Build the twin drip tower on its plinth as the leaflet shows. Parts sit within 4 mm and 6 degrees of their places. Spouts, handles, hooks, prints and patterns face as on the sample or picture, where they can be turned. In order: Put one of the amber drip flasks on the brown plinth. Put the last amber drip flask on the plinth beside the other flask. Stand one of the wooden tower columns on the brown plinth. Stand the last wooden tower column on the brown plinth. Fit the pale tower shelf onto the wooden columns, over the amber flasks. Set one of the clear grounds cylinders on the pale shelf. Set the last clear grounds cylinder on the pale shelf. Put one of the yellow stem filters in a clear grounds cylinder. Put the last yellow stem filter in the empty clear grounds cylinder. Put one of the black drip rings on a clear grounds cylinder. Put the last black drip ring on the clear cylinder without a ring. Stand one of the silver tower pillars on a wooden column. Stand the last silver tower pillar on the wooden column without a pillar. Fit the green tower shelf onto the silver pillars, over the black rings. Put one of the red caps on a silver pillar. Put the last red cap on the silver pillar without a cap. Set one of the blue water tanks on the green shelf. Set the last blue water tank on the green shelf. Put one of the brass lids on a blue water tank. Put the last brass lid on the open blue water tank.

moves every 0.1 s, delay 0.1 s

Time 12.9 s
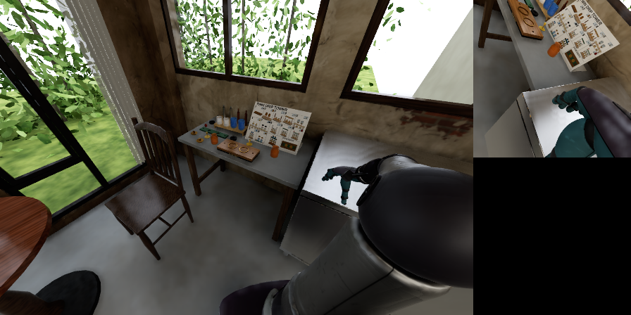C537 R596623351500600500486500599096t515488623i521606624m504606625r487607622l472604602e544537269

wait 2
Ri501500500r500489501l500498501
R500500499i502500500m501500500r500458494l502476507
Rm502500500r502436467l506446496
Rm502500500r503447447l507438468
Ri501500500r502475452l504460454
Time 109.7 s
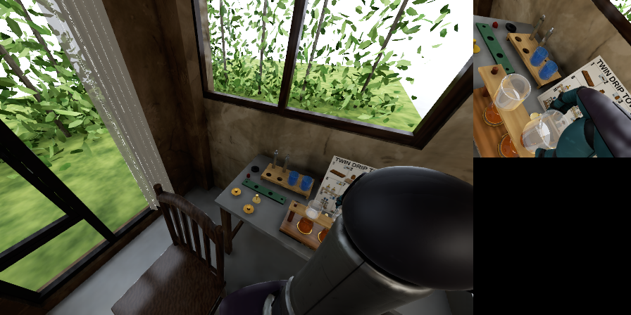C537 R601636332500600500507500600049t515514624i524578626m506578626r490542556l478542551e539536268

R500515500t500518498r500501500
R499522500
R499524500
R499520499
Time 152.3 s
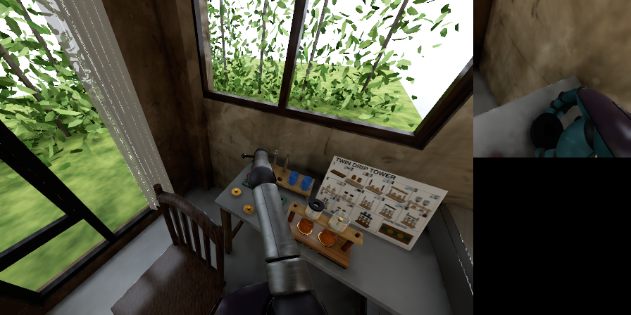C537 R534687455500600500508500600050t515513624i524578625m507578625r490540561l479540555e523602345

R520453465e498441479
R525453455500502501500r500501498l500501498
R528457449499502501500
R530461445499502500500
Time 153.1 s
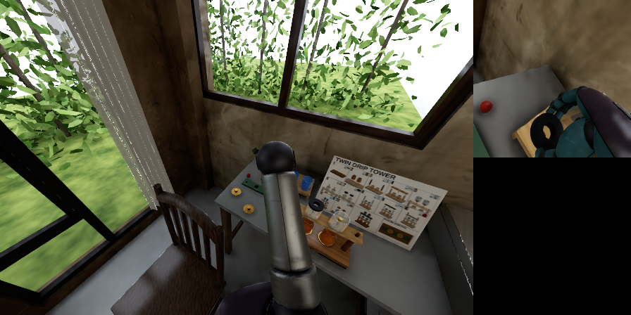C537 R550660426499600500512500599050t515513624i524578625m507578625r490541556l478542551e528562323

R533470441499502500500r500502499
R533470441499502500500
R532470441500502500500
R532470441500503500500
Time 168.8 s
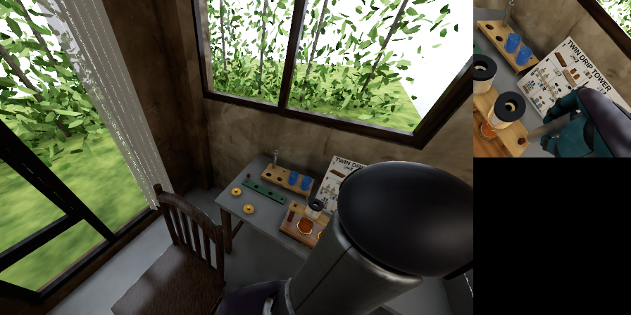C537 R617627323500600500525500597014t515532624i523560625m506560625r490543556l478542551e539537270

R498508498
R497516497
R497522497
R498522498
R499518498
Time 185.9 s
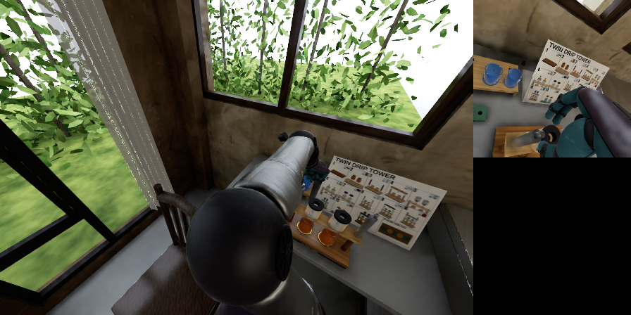C537 R568615356499600500590501543036t515521625i524574626m506572625r490540567l479539559e501543267

Rt500470499i498530499m498528501r496526550l499509538
Rt500472498i497522498m498525501r496553551l493541548
Ri498515497m498520498r498564530l490563531
Rr501538509l494557507
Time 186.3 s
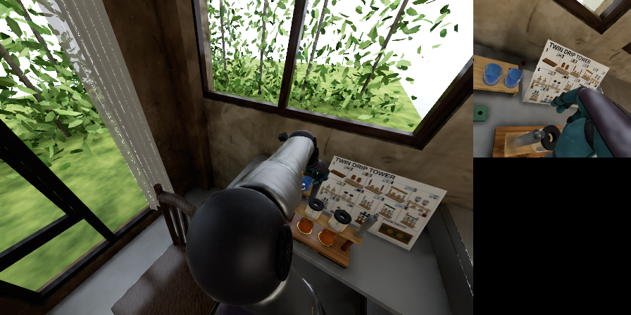C537 R568615356499600500590501543096t515490624i521603625m504601627r486585624l473572610e501543267

Rr501519498l498528495
Rr500508498l501510496
Rl501504498
Rl501503498
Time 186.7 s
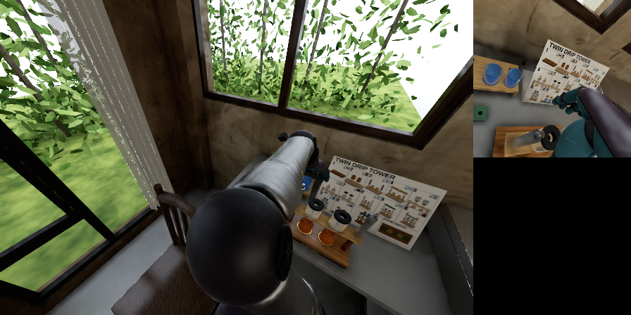C537 R568615356499600500590501543096t515488623i521604625m504606625r487605621l472602604e501543267

R500500500t500511502i500495501m500494500r500494500l500496502
R497502507500498500500t500518502i500488501m500488500r500487500l500491505
R492507515500495500500m500488500r500487500l500489505e508498507
R487518527500492500500t500511500m500488500r500488500l500495502
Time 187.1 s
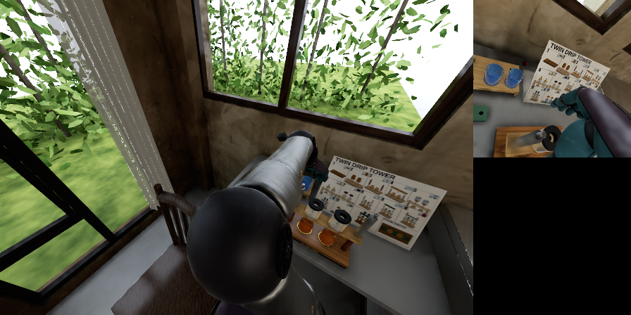C537 R567615357499600500590501544081t515500625i521595627m504598625r487597621l472596607e501543268

R482530536500490500500t500503500i500494499m500495500r500494500l500497501
R479540541500489500500t500502499i500498499m500495500r500495500l500497501
R478545544500488500500t500501500i500497500m500496500
R478548544501487500500t500503500i500501500m500499500
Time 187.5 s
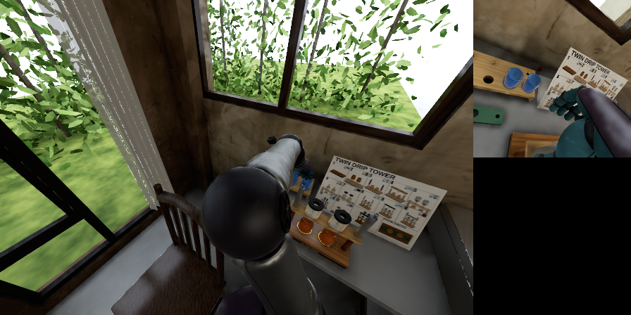C537 R560627371499600499583501556067t515507624i521589625m504589625r487588621l473588610e502544279

R478549543501487500500t500510500i500496500m500497500
R478549542501487500500t500499500i500498500m500499500l500502499
R478550542501488500500
R479551542501488500500l500502499
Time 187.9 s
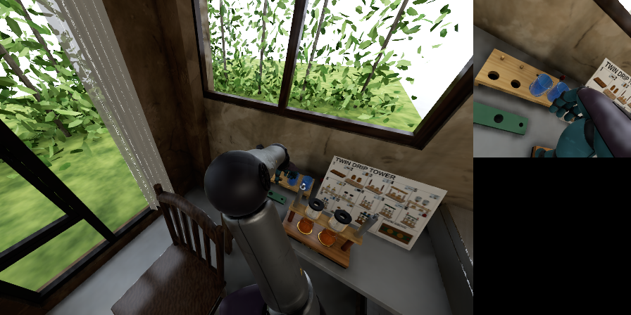C537 R553643385500600499574501567062t515509624i521587626m504587625r487587621l473587610e500550295

R479551541501488500500
R480552540501488500500l499502499
R480553539501489500500
R482553536501490500500
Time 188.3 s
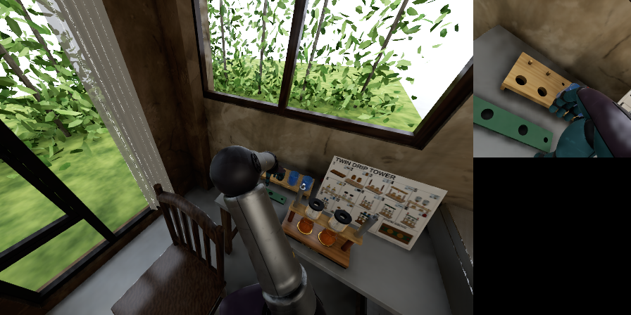C537 R546658397500600499565501576065t515507624i521587626m504587625r487587621l473585610e500556306

R484552531501491500500l500502499
R489544522501493500500
R493535514l499505499
R497521507
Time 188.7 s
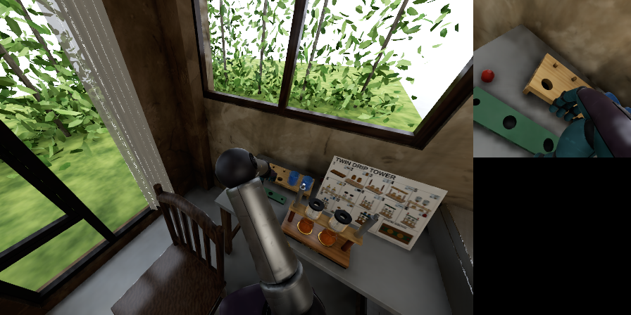C537 R541676407500600499557501582065t515507624i521587626m504587625r487587621l474584611e500568320

hold
hold
hold
hold
R501508499500499501500
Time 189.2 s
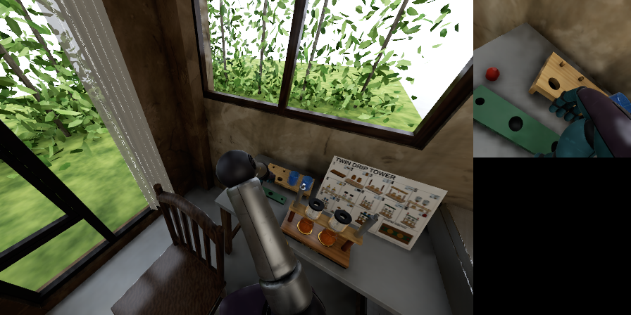C537 R541679408500600500557500582065t515507624i521587626m504587625r487587621l473588609e500570322

R501517500
R501525500
R501528500
R500525499
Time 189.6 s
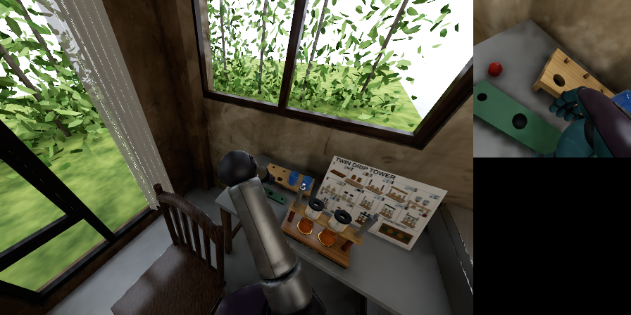C537 R541685409500600499556501583065t515507624i521587626m504587625r487587621l473588609e501572324

R500519499
R500511499
hold
hold
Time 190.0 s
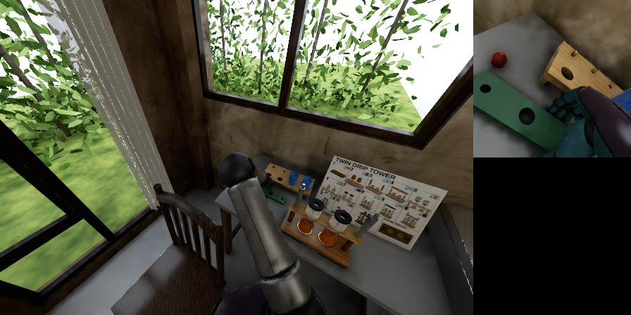C537 R541691408499600499556501583065t515507624i521587626m504587625r487587621l473588609e501577328

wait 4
R501499500
hold
hold
Rt500512500i500489500m500488500r500488500l500491500
hold
Rt500512500i500489500m500488500r500488500l500491499
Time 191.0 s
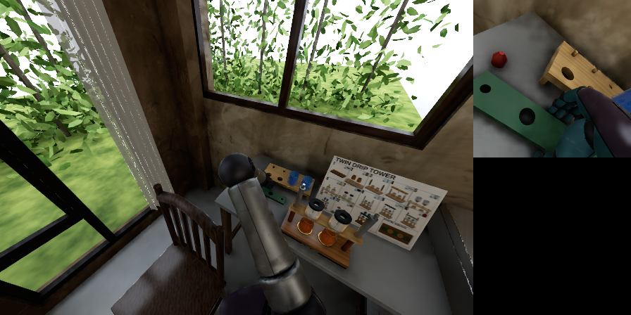C537 R541691409499600499556501583050t515514625i521579626m504579625r487579622l473581610e501577328

Rt500499500m500499500r500497500l500495499
Rt501513498i500495499m500498499
Rt502528494i500489498m500495498r501498500
Rt503538490i500484497m501492498r501496499
Rt502535490i500483496
